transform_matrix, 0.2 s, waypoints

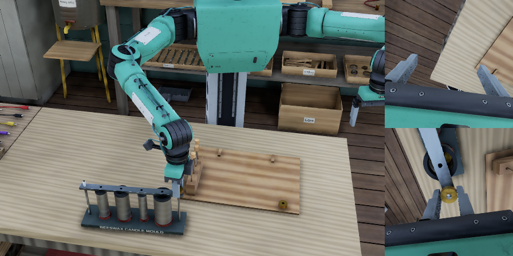R 767 -274 936, 0 0 -100, -95 31 0, 28. L 623 356 1048, 0 0 -100, 0 -100 0, 110. Camera 1808 -307 1923, -81 6 -59, 8 100 -1
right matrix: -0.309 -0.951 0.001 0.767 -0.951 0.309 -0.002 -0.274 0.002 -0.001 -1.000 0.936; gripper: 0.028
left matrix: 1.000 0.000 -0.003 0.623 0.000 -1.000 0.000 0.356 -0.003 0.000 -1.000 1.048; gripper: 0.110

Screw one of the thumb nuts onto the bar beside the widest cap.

right matrix: -0.411 -0.912 0.000 0.766 -0.912 0.411 -0.002 -0.273 0.002 -0.001 -1.000 0.937; gripper: 0.001
left matrix: 1.000 0.000 -0.003 0.623 0.000 -1.000 -0.001 0.356 -0.003 0.001 -1.000 1.048
